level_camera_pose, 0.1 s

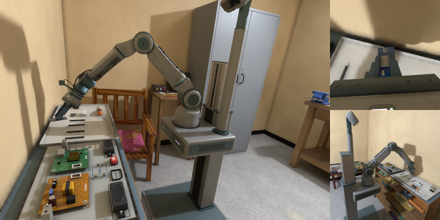R -500 341 844, -49 76 -41, -66 -2 75, 19. Base. Camera 417, 3 30 95, 100 -9 0
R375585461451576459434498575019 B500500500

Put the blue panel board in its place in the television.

R382579453443575467448498585009
